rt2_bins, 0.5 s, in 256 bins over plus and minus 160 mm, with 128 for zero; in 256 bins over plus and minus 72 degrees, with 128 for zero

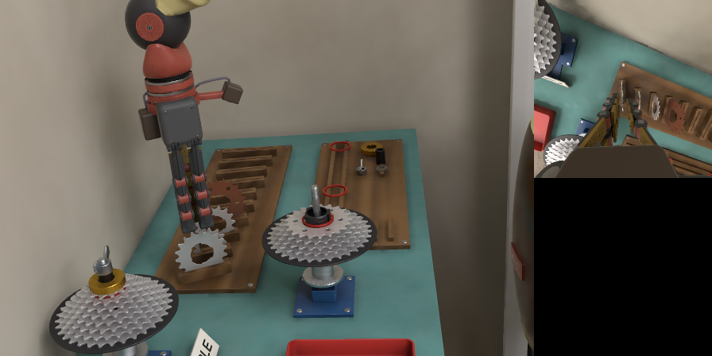R 646 -28 104, -1 2 -100, 33 -95 -2, 14. Base. Camera 445 867 577, 9 -90 -43, -99 -4 -12

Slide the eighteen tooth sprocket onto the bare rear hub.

0 128 130 112 126 128 127 227 128 128 128
